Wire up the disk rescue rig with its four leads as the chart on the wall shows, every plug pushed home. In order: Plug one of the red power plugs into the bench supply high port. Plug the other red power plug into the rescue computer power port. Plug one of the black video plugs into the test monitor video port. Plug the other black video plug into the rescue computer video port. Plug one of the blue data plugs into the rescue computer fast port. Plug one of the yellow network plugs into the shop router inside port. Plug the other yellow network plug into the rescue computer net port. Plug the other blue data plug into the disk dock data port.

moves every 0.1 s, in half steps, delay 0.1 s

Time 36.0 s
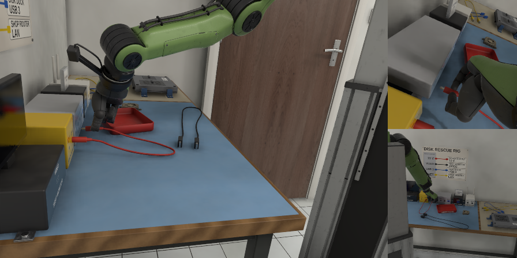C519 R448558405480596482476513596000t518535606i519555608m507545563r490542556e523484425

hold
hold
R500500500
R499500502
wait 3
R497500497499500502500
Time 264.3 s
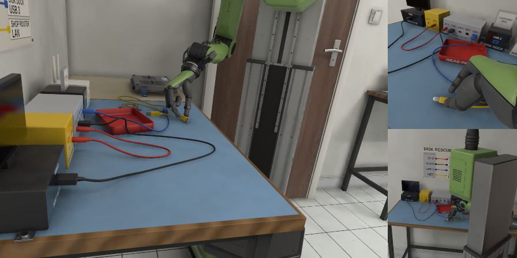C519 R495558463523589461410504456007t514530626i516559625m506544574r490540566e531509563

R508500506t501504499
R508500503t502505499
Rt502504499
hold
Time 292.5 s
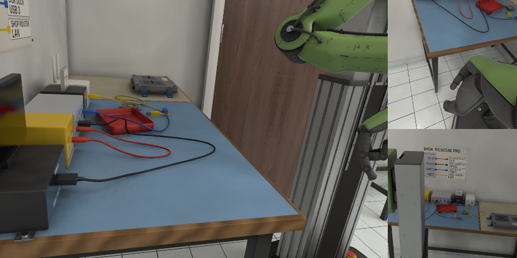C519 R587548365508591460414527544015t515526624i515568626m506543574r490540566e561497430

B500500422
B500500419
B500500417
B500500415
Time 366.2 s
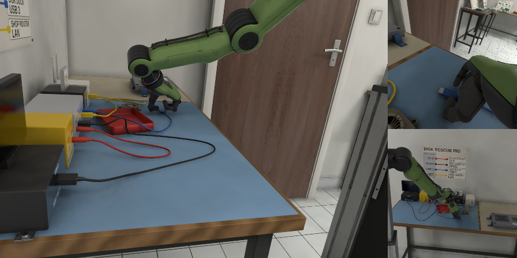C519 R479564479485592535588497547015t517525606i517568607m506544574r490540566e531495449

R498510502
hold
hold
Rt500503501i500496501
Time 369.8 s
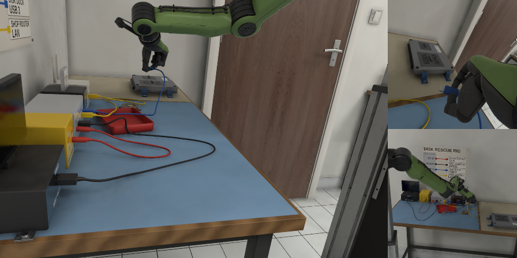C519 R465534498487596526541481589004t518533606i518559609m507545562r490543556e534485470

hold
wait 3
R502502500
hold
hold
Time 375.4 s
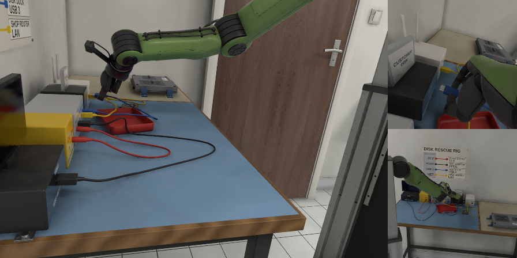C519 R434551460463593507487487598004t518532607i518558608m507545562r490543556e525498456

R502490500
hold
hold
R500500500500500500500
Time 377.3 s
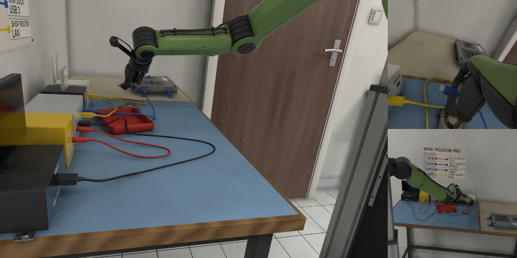C519 R446549488465592514503486599004t518532607i519558608m507545562r490543556e535497471

hold
hold
hold
R494502481498496500500
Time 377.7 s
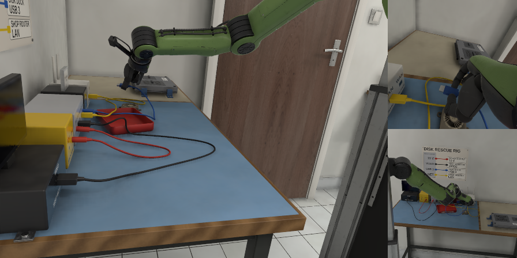C519 R446549487465592514502486599004t517532607i519558608m507545562r490543556e534497470

R487506463494490499500
R483508446492486499500
R480510436490482499500
R476512430488480499500
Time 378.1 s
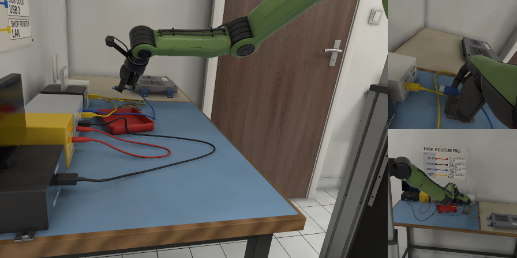C519 R443550478464593507495491599004t517533607i519558608m507545562r490543556e534499468

R476514432488482499500
R472522437488484499500
R469530445486486499500
R469532461488490499500
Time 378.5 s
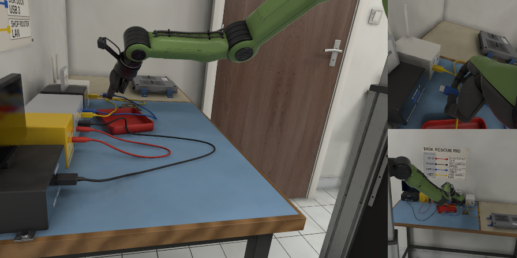C519 R437554464465594494482499598004t517533606i519558608m507545562r490543556e532502460

R476528478492494497500t501506497i501490495
R487516491t501508496i501489494
R496504496498500500500t501507496i501490494
Rt501504497i502492495
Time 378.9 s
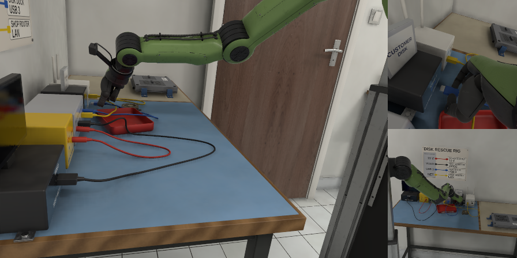C519 R433559460467594488478505597004t518533606i518558608m507545562r490543556e528502453

Rt501504498
hold
Rt500504498
R502500502
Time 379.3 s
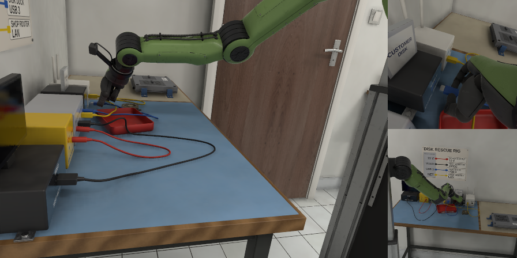C519 R433559459467593488478505597004t518533606i519559608m507545562r490543556e528502453

R502500504
hold
hold
hold
R490498495498498502500
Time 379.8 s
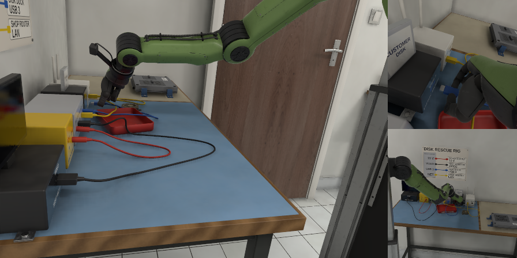C519 R433559460467594488478505598004t518533606i519559608m507545562r490543556e528502453

R485496493
R489496493498498502500
hold
R500500498
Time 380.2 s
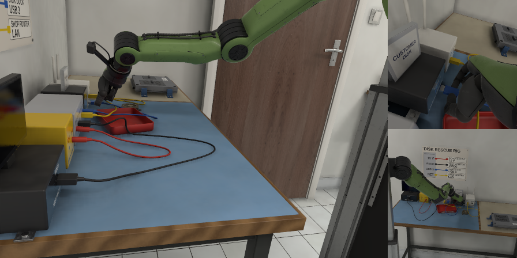C519 R431558459466593486477506597004t518533606i519559608m507545562r490543556e527502452

hold
hold
R496500498
R492500497498500500500
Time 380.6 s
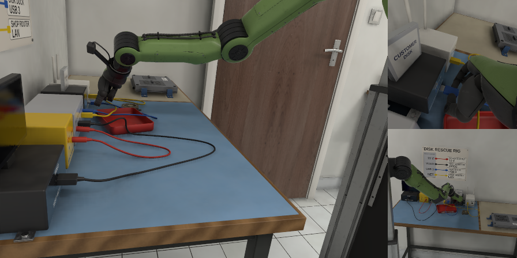C519 R431558459466593486477506597004t518533606i519559608m507545562r490543556e527502452

R490500497
R492500497
R494498497500498500500
R494498497t501506497i502489494
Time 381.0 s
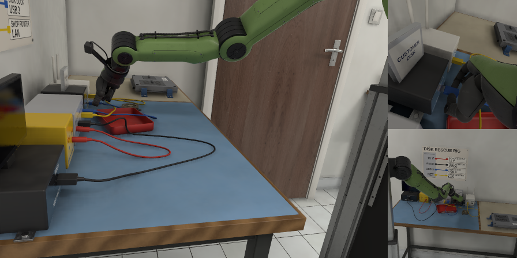C519 R430558459466593485477507597004t518533606i519559608m507545562r490543556e525501451

R494500497500500500500t501507497i502488493
Rt501509496i502486492
R496498496500500500500t502510495i502485491
Rt502511495i502484490
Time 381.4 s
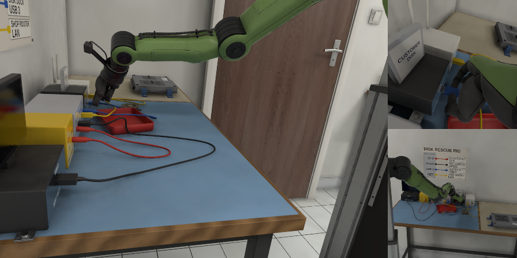C519 R429559459466593485477507597004t517533606i519559608m507545562r490543556e524500450

Rt503515492i504481487
R496498496t504522487i506475481m500500501
R495496493t504523486i506475480
R495494493t505524485i507474479
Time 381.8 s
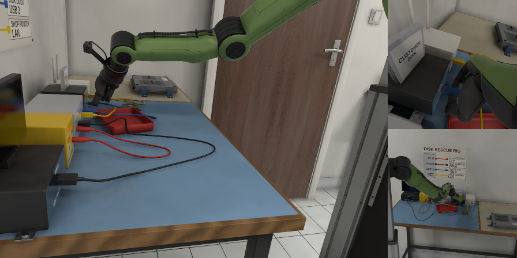C519 R429559458467593485477508597003t517534606i518558608m507545563r490543556e524500450

R493494493
R491494493498498502500i506474480m500500499
R489496493
R489496493
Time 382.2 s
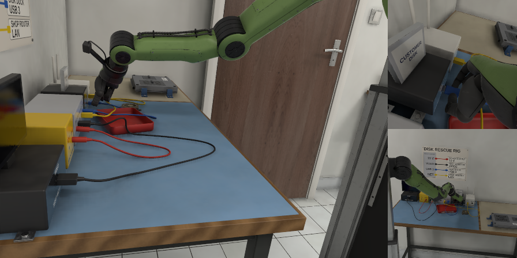C519 R429559458467593484477508597003t517534606i518558608m507545563r490543556e524500449

R489498491
R491496491
hold
R493494493
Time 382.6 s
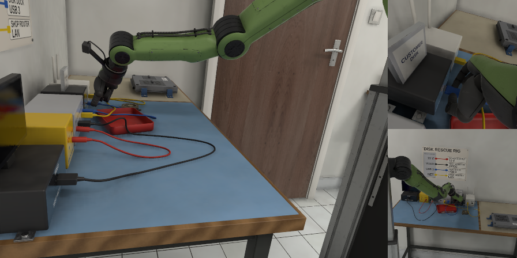C519 R428559458467593484477509597002t517534606i518558608m507545562r490543556e523500449

hold
hold
R491492491
R489492491
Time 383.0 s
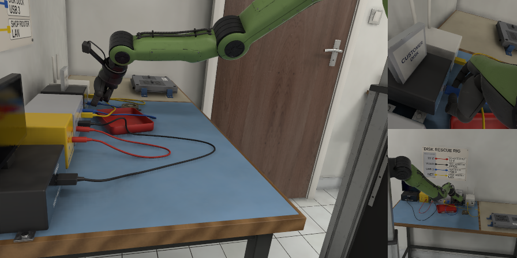C519 R428559458467593484477509597002t517534606i518558608m507545562r490543556e523500449

R487492491
R485492491498498502500
R483492492
R486496495
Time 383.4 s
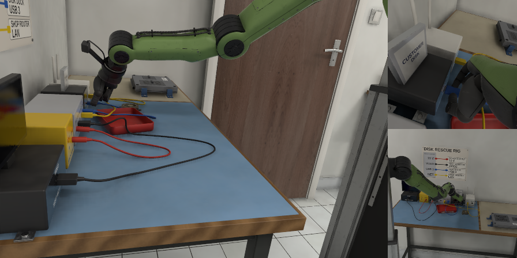C519 R428558458467593483477509597002t517534606i518559608m507545562r490543556e523499448

R487496493
R487496491498498500500
hold
R487494491t504524484i506474481
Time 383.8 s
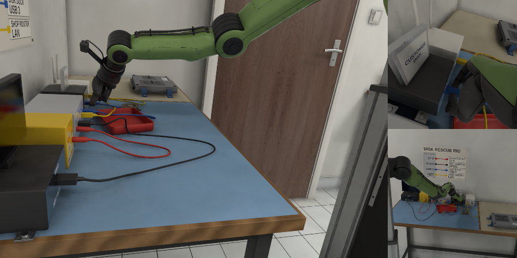C519 R427559458467593483477510597002t516534606i518558608m507545562r490543556e522499447

hold
hold
R496496496502498502500t503513493i503485492
R504498498t501500500i500499500
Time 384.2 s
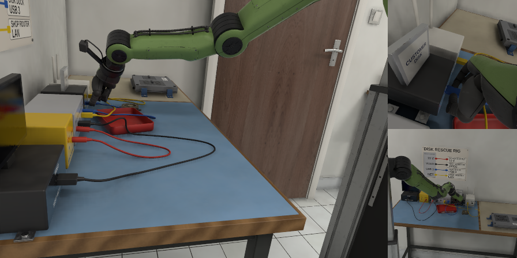C519 R427559458467593483477510597002t516535606i518559608m507545562r490543556e521498447

R504500498502500500500t500498500i500501500
R502500498t500497500i500502500
R502500500t500496500i500502499
Rt500493501i499507499m500499503r500499502
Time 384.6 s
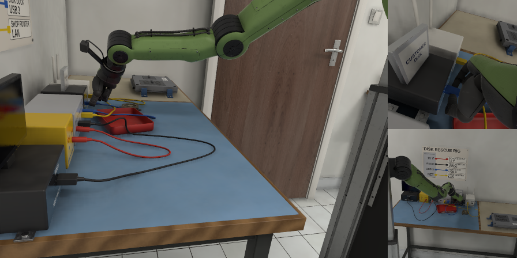C519 R427558457467593484477509597006t516532606i518562609m507545562r490543556e523499448

Rt500495500i499507498m500498507r500499505
R500500502i499505499m500499509r500499505
Rt501499500i500501500m500499507r500499506
Rt501500500m500500505r500499505
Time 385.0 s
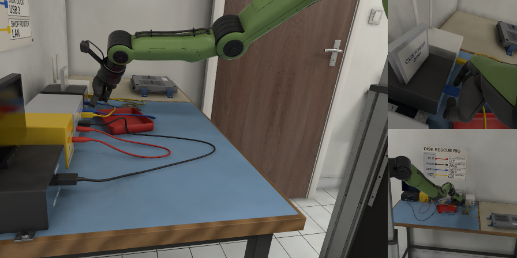C519 R427559458467593484477509597015t516526606i517569607m507543570r490542561e523500448

Rr500499504
Ri500499500
R500500498
R502498496r500500501
R500498496
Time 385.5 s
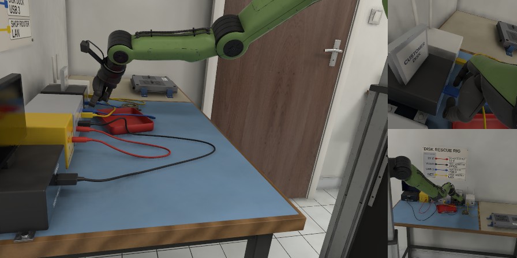C519 R427559458467593484477509597014t517526606i517568608m507543574r490540565e523499448

R500500498
hold
hold
R504490500502500500500
R510478503504502500500
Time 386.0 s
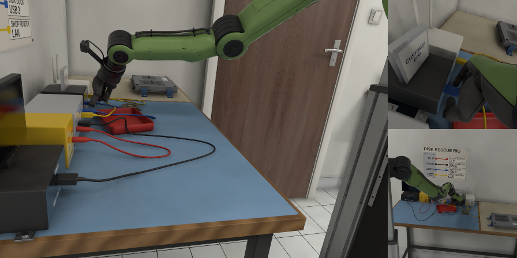C519 R428558457467593484477509597014t517526606i517567608m507543574r490540566e523500448

R512474503506502501500
R512474503506502501500
R518464504508502501500
R528452506510504501500
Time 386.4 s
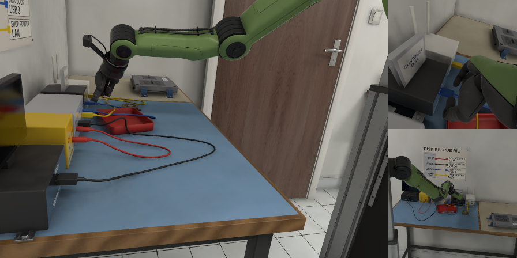C519 R430554458467593487478506597014t517526606i517567608m507543574r490540566e525500452

R548446506512506503500
R566442506513508507500
R578442505515508509500
R584444504515506511500
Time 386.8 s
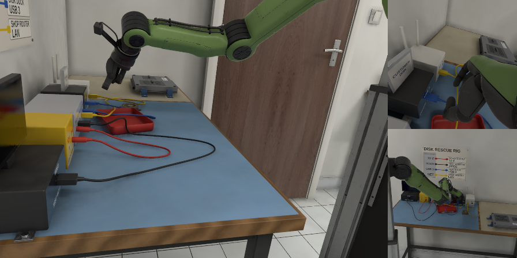C519 R439543460463593497482496598014t517526606i517567608m507543574r490540566e532501462

R586446504515504511500
R588446504517502512500
R588446504517498510500
R584448504517498510500
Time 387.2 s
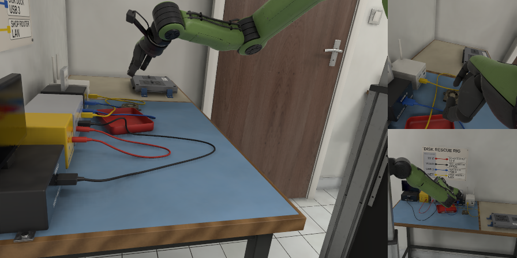C519 R457530461455589508486484598014t517526606i517567608m507543574r490540566e541496477

R568458502513498507500
R548470500512498505500
R524484500
R508494501502500500500
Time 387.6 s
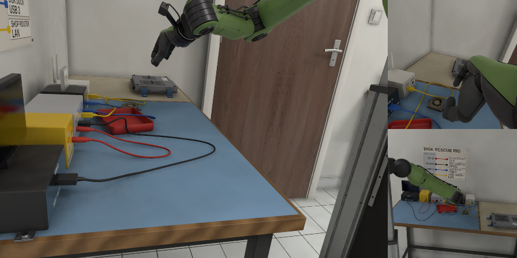C519 R472521462449585517485472595014t517526606i517567608m507543574r490540566e545487488

hold
hold
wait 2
R500502500
hold
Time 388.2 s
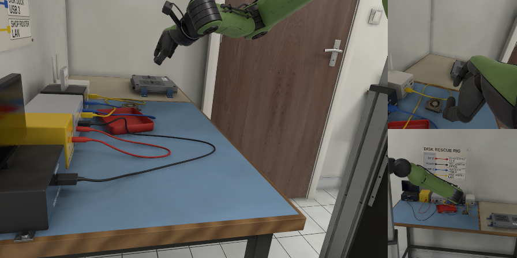C519 R473520462449584517485471595014t517526606i517567608m507543574r490540566e545486488

hold
hold
hold
hold
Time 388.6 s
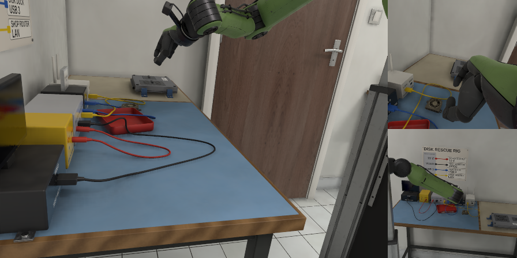C519 R473521462449584517485472595014t517526606i517567608m507543574r490540566e545486488

hold
hold
hold
hold
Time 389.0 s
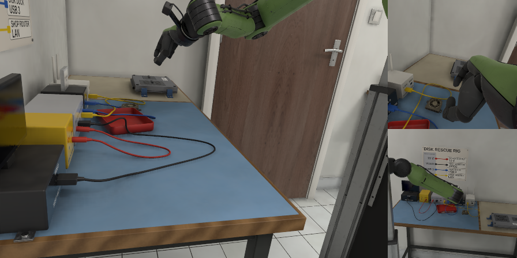C519 R473521462449584517485472595014t517526606i517567608m507543574r490540566e545486488

done
